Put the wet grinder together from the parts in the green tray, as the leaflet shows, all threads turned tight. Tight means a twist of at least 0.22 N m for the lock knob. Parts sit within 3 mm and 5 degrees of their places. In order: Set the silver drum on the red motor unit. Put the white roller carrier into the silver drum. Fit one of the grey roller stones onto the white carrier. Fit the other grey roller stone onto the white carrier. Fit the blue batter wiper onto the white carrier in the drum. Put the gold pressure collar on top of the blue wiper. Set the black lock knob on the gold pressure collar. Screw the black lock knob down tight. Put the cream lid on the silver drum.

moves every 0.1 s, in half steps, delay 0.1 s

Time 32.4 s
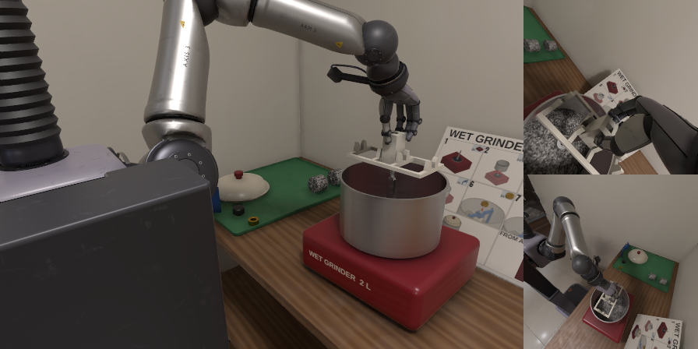C522 R559552420499600500579500562025t513521604i517559605m503559605r489553602e472486404

hold
R496498501
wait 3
R498504498502500498500e503504504
R500512498502498498500e505506507
R500524498502498498500e508510515
R500530498e512510513
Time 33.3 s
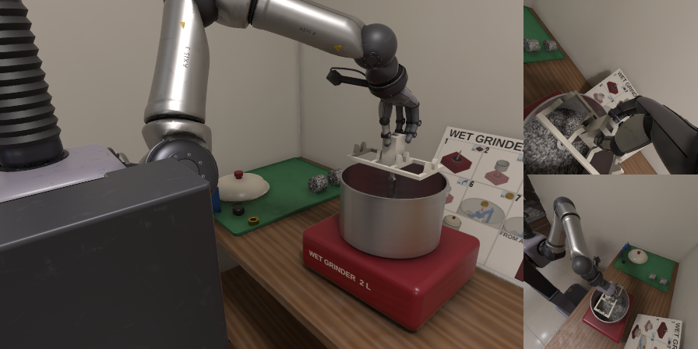C522 R559553420500600501579500562025t513521604i517559605m503559605r489553602e471487404

R498536498e513506508
R498538498e515504504
R498540500e516510512
R498546498e517518520
R498560500e525518519
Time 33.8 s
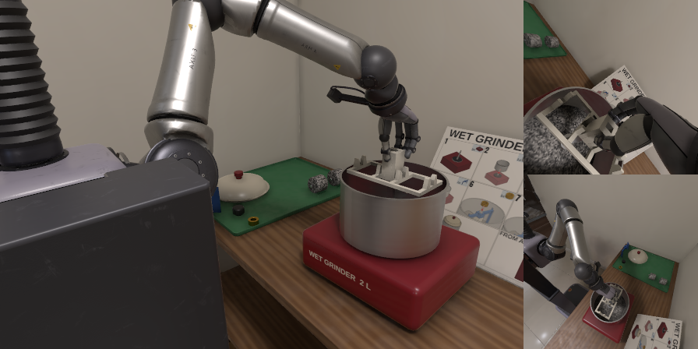C522 R559561419501600501578499562025t513521604i517559605m503559605r489553602e474488406

R496576501e531524524
R496586499e536530528
R498586498e538532525
R498572498
R498552500
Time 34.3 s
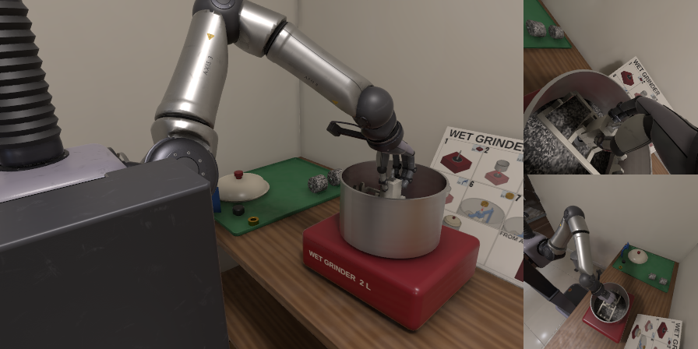C522 R559577419500600501578499562025t513521604i517559605m503559605r489553602e480494411

R496528499
hold
hold
Rt500515496i500490497
R498500500
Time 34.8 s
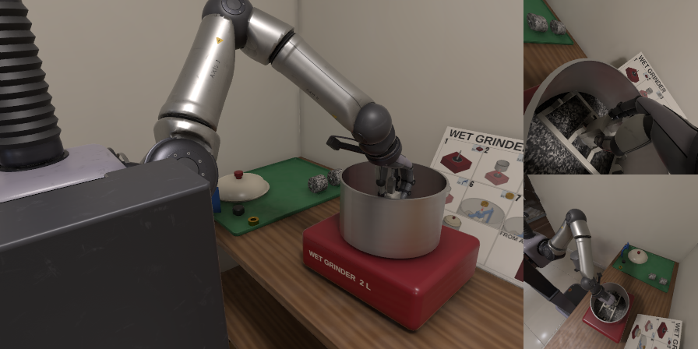C522 R559584419501600501578499562025t513521604i517559605m503559605r489553602e484496412

Rt500516495
Rt500508498i500495499m500497499
Rt501500500i500500501m500500501
Rt501499500i500502500m500502500r500502500
Rt501498500i500503500m500503500r500503500
Rt500497500i500504500m500504500r500505500
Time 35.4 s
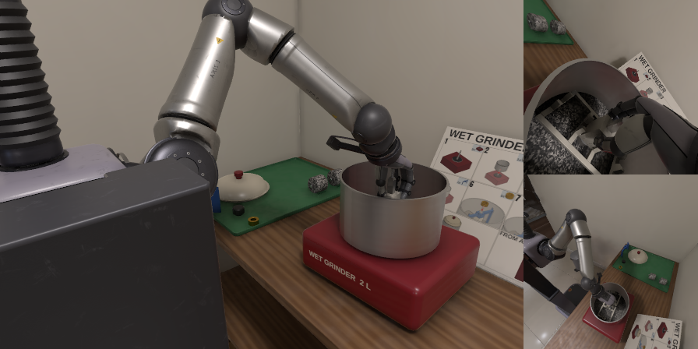C522 R559584420501600501578499562028t512519604i518560606m503561606r489554602e484496412

Rt500491500i500508500m500507500r500511500
Rt500484500i500515500m500515500r500518501
Rt500480500i500518500m500518500r500523500
Rr500516500
Rr500511499
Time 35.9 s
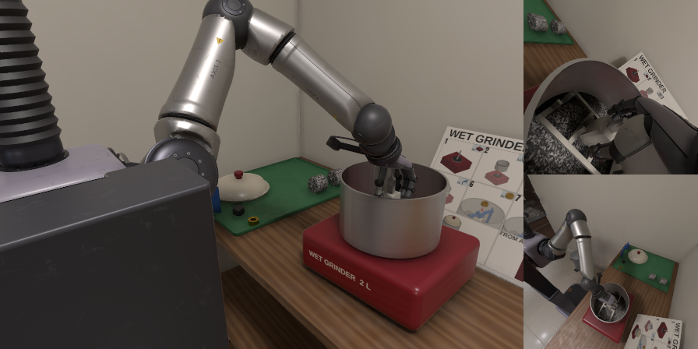C522 R559584420501600501578499562063t512502605i518578606m503577606r489575603e484496412

hold
hold
R498484498
R498458498500498500500
R496432501500490500500
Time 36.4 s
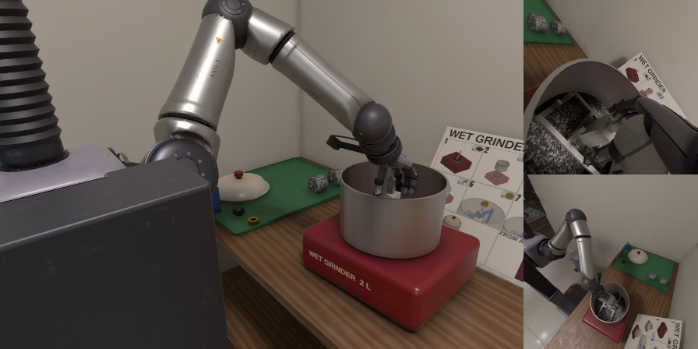C522 R559583419501600501578499562073t512497604i518582606m503582606r489582602e484496412

R494412503498476500500
R492414503494462499500
R490432503492452501500
R489454506492446501500e509496491
R489470506492444501500e517508504
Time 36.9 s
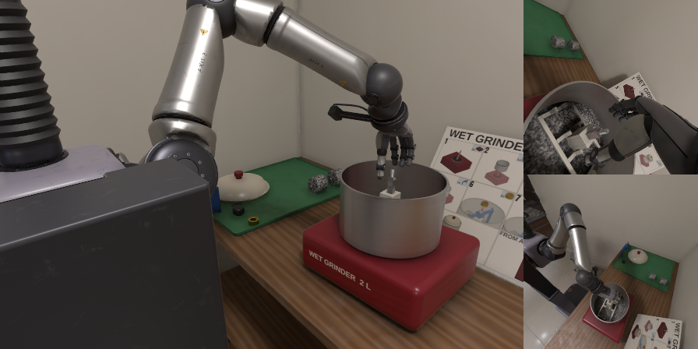C522 R558567420501600498562501579073t512497604i518582606m503582606r489582602e479491408

R489482508492444501500e521510507
R489488508492444501500e524516511
R489492506492442501500e526518511
R489494506492442501500e527514505
R487496506492442501500e528508498
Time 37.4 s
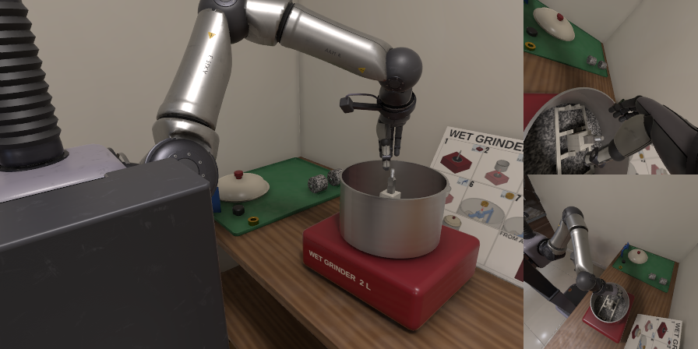C522 R556564421502600492524507597073t512497604i518582606m503582606r489582602e483493410

R487496506494444501500e527514505
R487496506494444501500e524520511
R487496506492444501500e523520509
R489496508492444501500e523514503
R489496506492444501500
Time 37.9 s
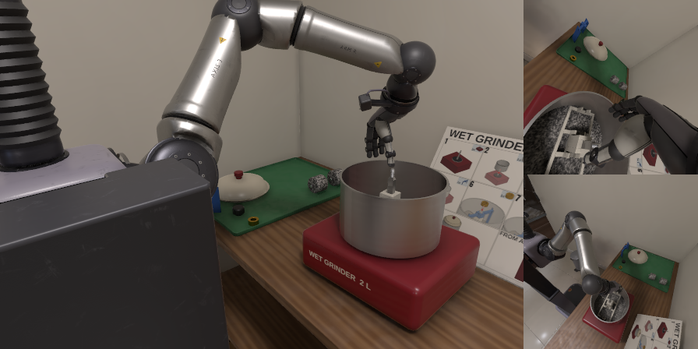C522 R554563423506599488481513597073t512497604i518582606m503582606r489582602e488496411

R489496506492444501500e521514505
R487496506492448501500e516522516
R489498506494460501500e510522517
R492498503496476501500e508514511
hold
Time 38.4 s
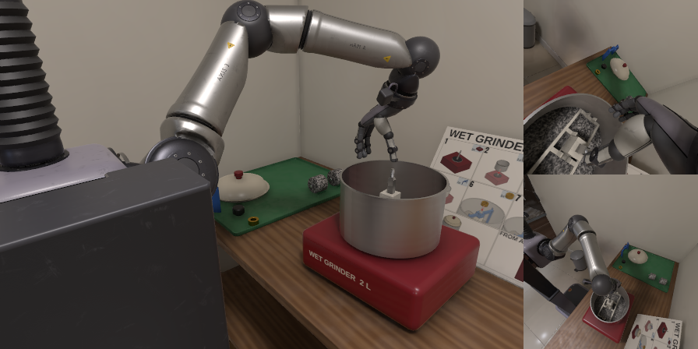C522 R553562424510599486449517584073t512497604i518582606m503582606r489582602e491499412

hold
hold
hold
hold
B505498500
B513496500
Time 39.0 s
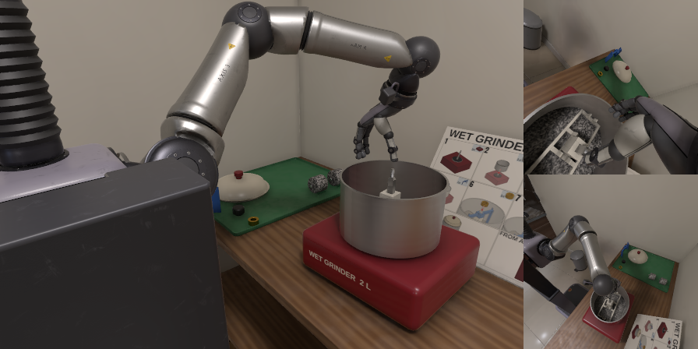C522 R552562424510598485445518582073t512497604i518582606m503582606r489582602e492500413

B522493500
R495500509500500500500 B531490500
B540486500
B548484500
B554482500
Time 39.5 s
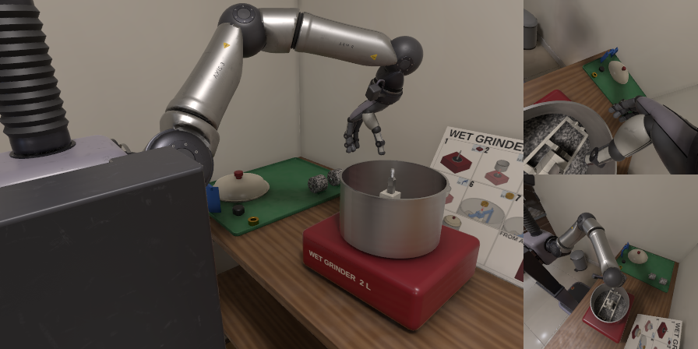C522 R549562437510599486445517582073t512497604i518582606m503582606r489582602e488500426

B558481500
B562480500
R496498499 B565479500
B567478500
B567477501
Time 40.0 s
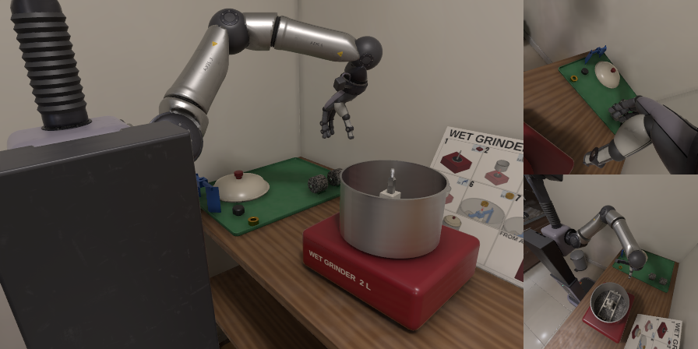C522 R540562469510599486445517582073t512497604i518582606m503582606r489582602e479500458

B566478501
B563479500
B559481500
B553482500
B547484500
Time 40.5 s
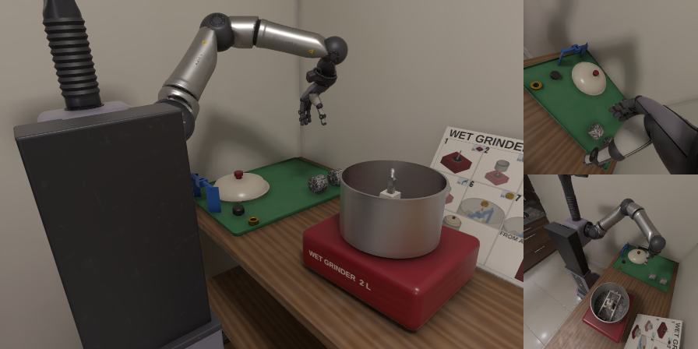C522 R530562504510598486445517582073t512497604i518582606m503582606r489582602e469500492

B540487500
B532490500
B523493500
B513495500
hold
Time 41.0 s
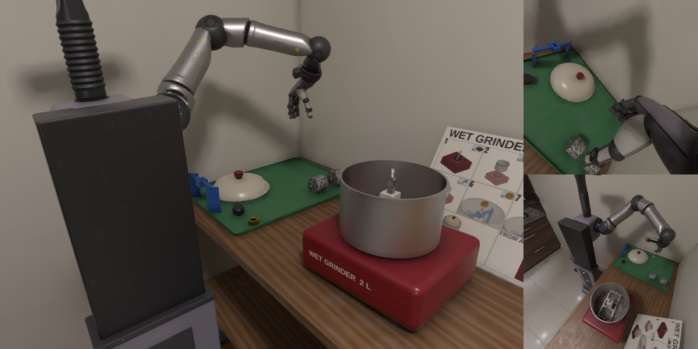C522 R524563523510598485445518582073t512497604i518582606m503582606r489582602e463500512

hold
hold
hold
hold
hold
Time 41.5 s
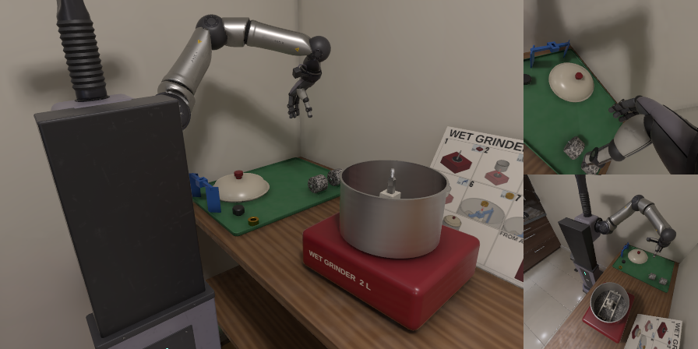C522 R524562524510599486445517582073t512497604i518582606m503582606r489582602e463500513

hold
hold
R504526503
R511554509
R520590515
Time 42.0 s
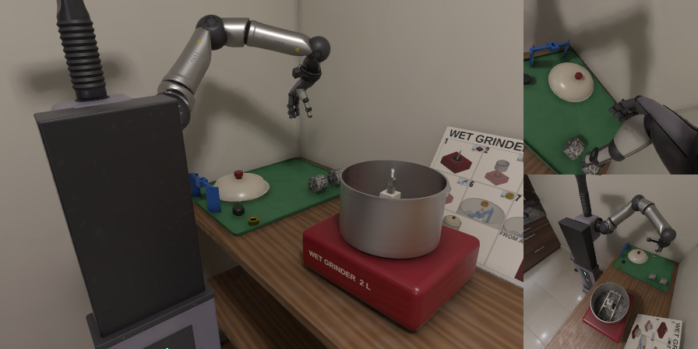C522 R524563525510599486445517582073t512497604i518582606m503582606r489582602e463500513

R527610519e546550512
R529620520e552560513
R529622520e554566511
R527624519
R527620519
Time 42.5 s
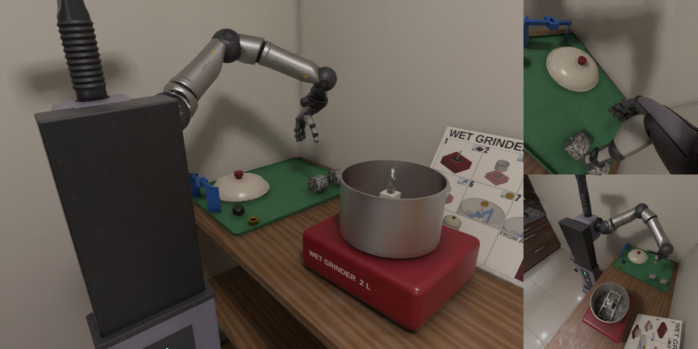C522 R530586529509598485445517582073t512497604i518582606m503582606r489582602e473510516

R524606517
R520584513
R511552509
R503524504
hold
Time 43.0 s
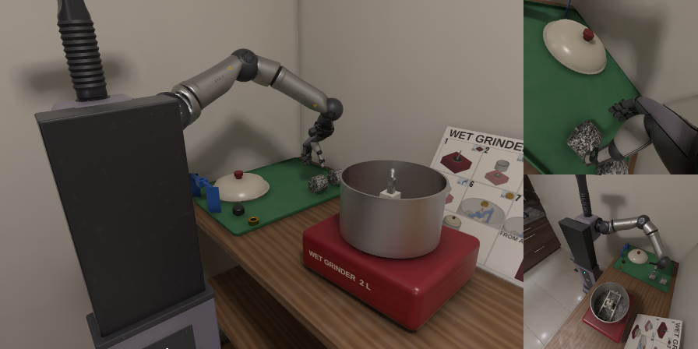C522 R535607532509598485445517582073t512497604i518582606m503582606r489582602e483523515

hold
hold
hold
R501518496
R503540492
R505560489
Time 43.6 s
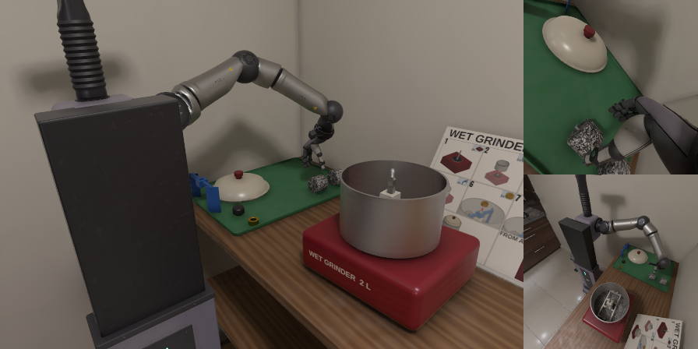C522 R535609532510599486445517582073t512497604i518582606m503582606r489582602e483524515

R505564489
R505556491
R501544494
R499524496
hold
